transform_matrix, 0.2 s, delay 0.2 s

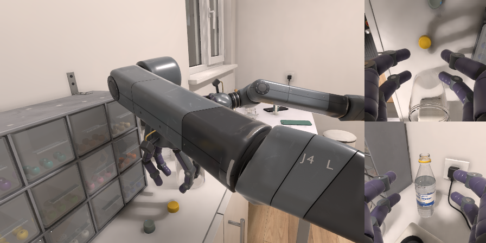R 745 -110 177, 83 54 -14, 55 -84 0, 97, tips 22 -58 176, 22 58 176, -22 58 176, -22 -58 176. L 654 147 79, -1 -8 -100, 100 -4 0, 51, tips 22 35 176, 22 -35 176, -22 -35 176, -22 36 176. Camera 408 547 390, 44 -84 -32, -89 -44 -7
right matrix: 0.118 0.549 0.828 0.745 0.079 -0.836 0.543 -0.110 0.990 0.001 -0.142 0.177; gripper: 0.097; thumb: 0.022 -0.058 0.176; index: 0.022 0.058 0.176; middle: -0.022 0.058 0.176; ring: -0.022 -0.058 0.176
left matrix: 0.037 0.999 -0.005 0.654 0.996 -0.037 -0.082 0.147 -0.082 -0.002 -0.997 0.079; gripper: 0.051; thumb: 0.022 0.035 0.176; index: 0.022 -0.035 0.176; middle: -0.022 -0.035 0.176; ring: -0.022 0.036 0.176

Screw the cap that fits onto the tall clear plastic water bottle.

right matrix: 0.117 0.549 0.828 0.756 0.079 -0.836 0.543 -0.103 0.990 0.002 -0.142 0.170; gripper: 0.087; thumb: 0.022 -0.052 0.176; index: 0.022 0.049 0.176; middle: -0.022 0.049 0.176; ring: -0.022 -0.049 0.176
left matrix: 0.037 0.999 -0.005 0.653 0.996 -0.037 -0.082 0.147 -0.082 -0.002 -0.997 0.064; gripper: 0.046; thumb: 0.022 0.032 0.175; index: 0.022 -0.031 0.175; middle: -0.022 -0.031 0.175; ring: -0.022 0.032 0.175
